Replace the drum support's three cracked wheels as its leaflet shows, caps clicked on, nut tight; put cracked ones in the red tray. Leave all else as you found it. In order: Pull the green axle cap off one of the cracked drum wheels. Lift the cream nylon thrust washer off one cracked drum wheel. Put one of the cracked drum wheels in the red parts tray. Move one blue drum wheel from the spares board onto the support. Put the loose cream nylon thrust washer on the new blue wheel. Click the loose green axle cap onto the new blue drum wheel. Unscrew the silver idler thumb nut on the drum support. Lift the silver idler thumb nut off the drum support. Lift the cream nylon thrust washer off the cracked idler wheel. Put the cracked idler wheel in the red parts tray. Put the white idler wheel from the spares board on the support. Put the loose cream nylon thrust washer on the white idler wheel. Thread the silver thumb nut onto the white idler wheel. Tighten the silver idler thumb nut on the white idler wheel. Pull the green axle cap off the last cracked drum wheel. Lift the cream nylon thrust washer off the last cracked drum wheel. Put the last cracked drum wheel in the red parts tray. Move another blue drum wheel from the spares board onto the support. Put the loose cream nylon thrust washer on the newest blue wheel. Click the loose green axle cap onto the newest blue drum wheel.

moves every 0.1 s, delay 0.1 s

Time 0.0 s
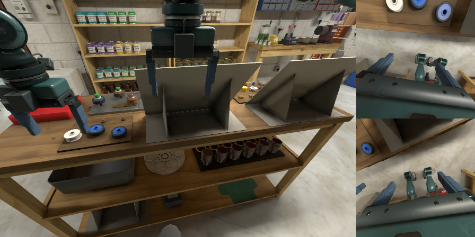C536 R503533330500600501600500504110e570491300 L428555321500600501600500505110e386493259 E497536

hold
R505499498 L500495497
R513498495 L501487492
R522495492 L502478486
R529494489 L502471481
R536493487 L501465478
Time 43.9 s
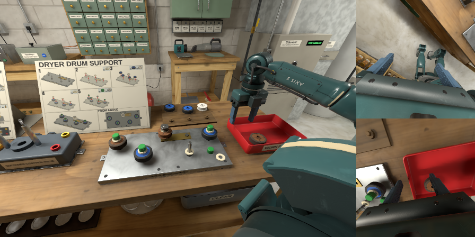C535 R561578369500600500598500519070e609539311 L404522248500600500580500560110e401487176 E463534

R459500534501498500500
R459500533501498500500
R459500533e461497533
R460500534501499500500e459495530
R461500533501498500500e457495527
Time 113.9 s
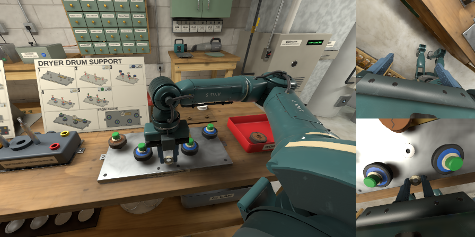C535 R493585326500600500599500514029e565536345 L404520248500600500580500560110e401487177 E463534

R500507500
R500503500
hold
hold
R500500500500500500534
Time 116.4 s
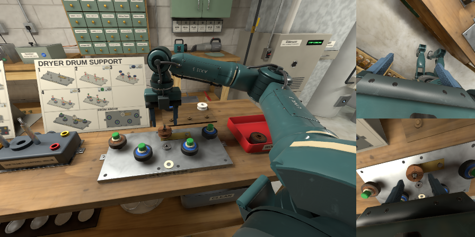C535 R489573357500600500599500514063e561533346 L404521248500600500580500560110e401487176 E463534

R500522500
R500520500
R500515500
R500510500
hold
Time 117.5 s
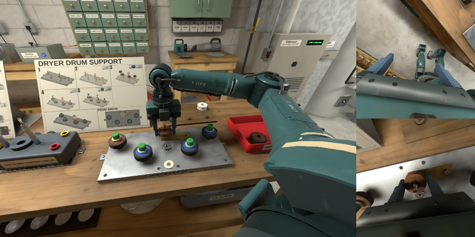C535 R489584358500600500599500514052e562537346 L404521248500600500580500560110e401487177 E463534

R500500500500500500490
R500500500500500500490
R500495500500500500490
R500486500
R500476500
R500469500
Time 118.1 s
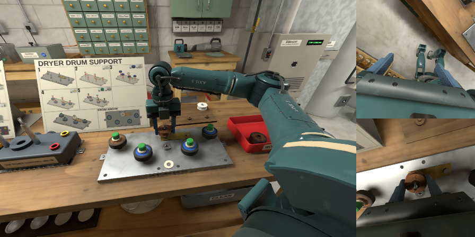C535 R489581358500600500599500514051e562537346 L405521248500600500580500560110e401487176 E463534

R508470502
R521477504
R535487506
R544495508
R549499510500499500500
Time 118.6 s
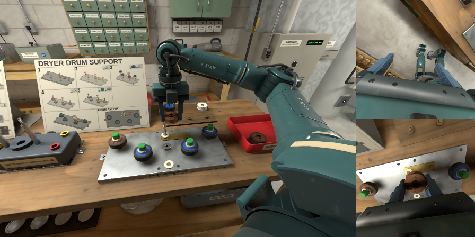C535 R497568359500600500599500514051e568533344 L404521248500600500580500560110e401487177 E463534

R551500510
R551500509
R550500509
R550500510
R550500510
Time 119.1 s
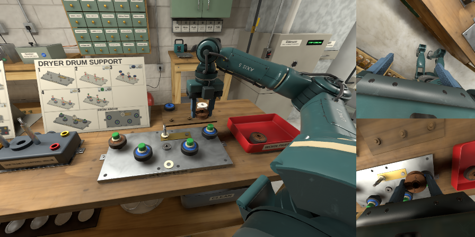C535 R525568364499600500599501515051e589536333 L404521248500600500580500560110e401487177 E463534

R550500509
R551500509500499499500
R549501509
R547503509
R543506508500500500500
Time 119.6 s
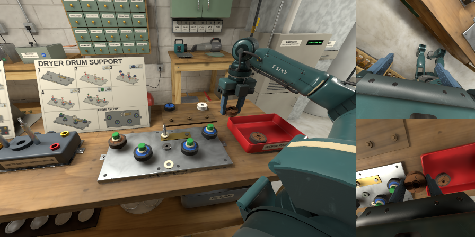C535 R553568369500600500599500516051e603539320 L404521248500600500580500560110e401487176 E463534

R538510507e512505484
R529513506e508507488 Le501501501
R520515504
R511515502
R505513501
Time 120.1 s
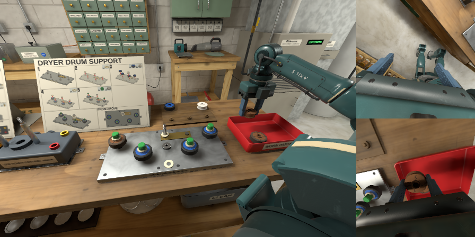C535 R571574372500600500599501516051e609540312 L405520248500600500580500560110e401487177 E463534

R501508500
hold
hold
hold
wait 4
R500506501
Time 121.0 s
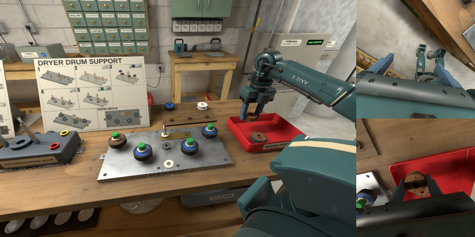C535 R573578372500600500599500516051e610541311 L405520248500600500580500560110e401487177 E463534

R501513501
R501518500
R500521500
R500520500
R500517500
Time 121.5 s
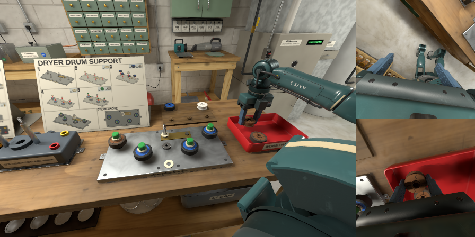C535 R573585373500600500599500516051e611540310 L404520248500600500580500560110e401487177 E463534

R500513499
R500508499
R500504500
hold
hold
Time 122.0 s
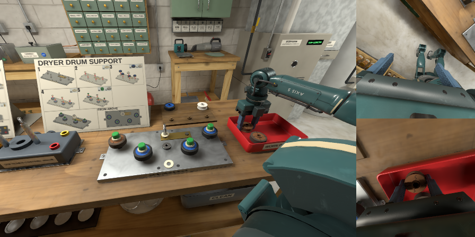C535 R573591373500600500599500516051e611540309 L405520248500600500580500560110e401487177 E463534

R500500500
hold
hold
hold
R500500500500500500513
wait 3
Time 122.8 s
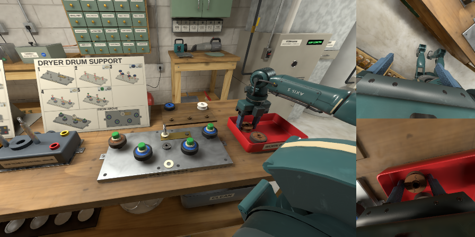C535 R573591373500600500599500516064e611540309 L404520248500600500580500560110e401487177 E463534

hold
R500493500
R500484500
R499475501
R497469503
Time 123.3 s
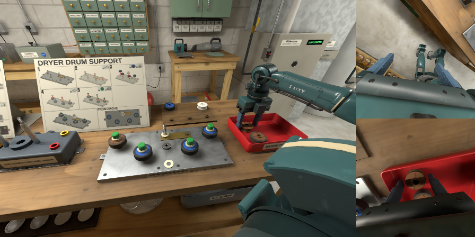C535 R573586373500600500599500516064e611540309 L405520248500600500580500560110e401487177 E463534

R488474513
R478485524500502500500
R469495533500503500500
R465499537500503500500
R464500538500503500500
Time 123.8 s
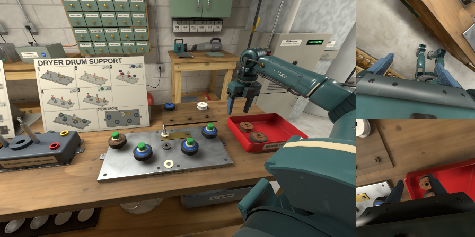C535 R562577384500600500599500514064e603539321 L405520248500600500580500560110e401487177 E463534

R464501539500503500500
R464501538501503500500e457494532
R465501537501503500500e456492527
R469500534
R473500529501502499500
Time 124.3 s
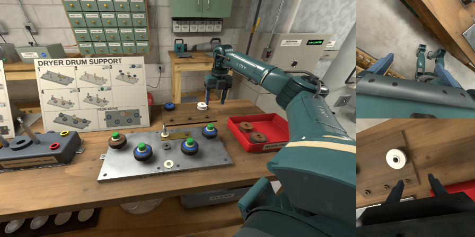C535 R543577405499600499600501508064e580537339 L404520248500600500580500560110e401487177 E463534

R478501524501502499500
R483502520501502500500
R489504514
R494506508
R497504504
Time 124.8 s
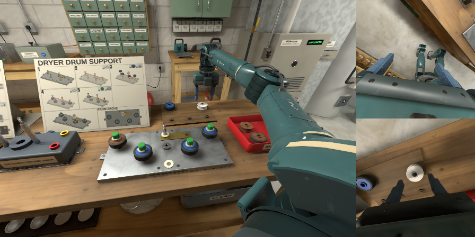C535 R533578415500600499600500505064e560535347 L405520248500600500580500560110e401487177 E463534

hold
R500500500
hold
hold
hold
hold
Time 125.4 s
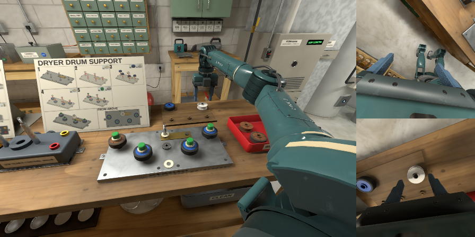C535 R533579416500600500600500505064e559535347 L405520248500600500580500560110e401487177 E463534

R501507500500500500504
R502515501
R501520500
R500521500
R500517500
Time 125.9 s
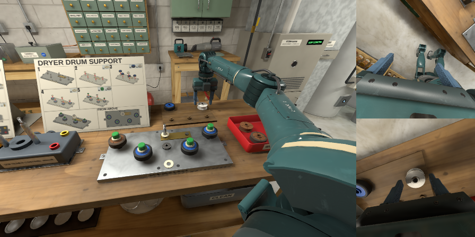C535 R533585416500600500600500505068e560538347 L405520248500600500580500560110e401487177 E463534

R500512500
hold
hold
R501500500
hold
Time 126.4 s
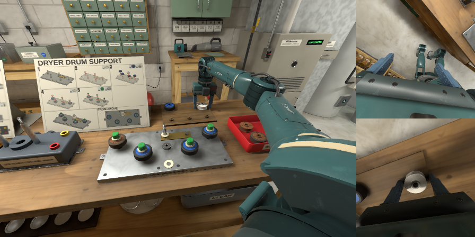C535 R533589416500600500600500505068e560540347 L405520248500600500580500560110e401487177 E463534

hold
hold
R499500500500500500460
R499500500500500500460
R500500500500500500460
R500500500500500500460
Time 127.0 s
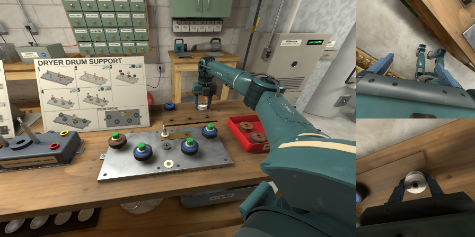C535 R533590416500600500600500505051e560540347 L405520248500600500580500560110e401487177 E463534

R500500500500500500490
R500500500500500500490
R500495500500500500490
R500487500
R500477500
R500470500
